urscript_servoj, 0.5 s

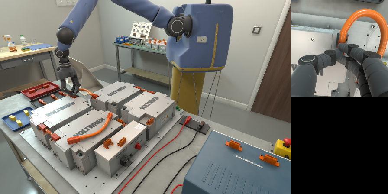R joints 8 120 -53 94 -45 26 -52, 352 -961 26, 0 0 -100, -77 64 0, 0, tips 0 -4 174, 15 5 176, -15 4 177. Torso joints 759. Base. Camera 1341 -595 538, -86 10 -50, 11 99 0
servoj([0.1450, 2.0907, -0.9275, 1.6448, -0.7792, 0.4548, -0.9034])
rq_move(255)
set_thumb([0.000, -0.004, 0.174])
set_index([0.015, 0.005, 0.176])
set_middle([-0.015, 0.004, 0.177])
set_torso([0.759])
set_base([0.000, 0.000, 0.0000])

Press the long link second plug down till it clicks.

servoj([0.1361, 2.0691, -0.9298, 1.6358, -0.7724, 0.4417, -0.9044])
rq_move(254)
set_thumb([0.000, 0.012, 0.165])
set_index([0.015, -0.008, 0.170])
set_middle([-0.015, -0.010, 0.170])
set_torso([0.758])
set_base([0.000, 0.000, -0.0004])
